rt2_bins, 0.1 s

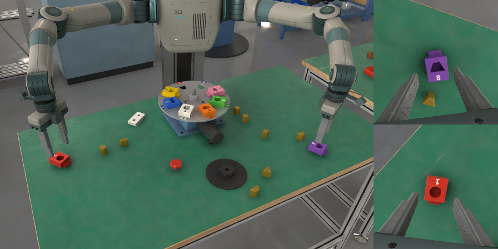R 689 -546 906, 0 0 -100, -84 54 0, 66. L 722 439 902, 0 0 -100, 72 -69 0, 66. Base. Camera 1647 -223 1717, -78 11 -61, 13 99 2

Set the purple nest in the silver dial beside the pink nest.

0 128 127 127 128 128 128 124 128 127 128 128 128 128 124 128 129 128
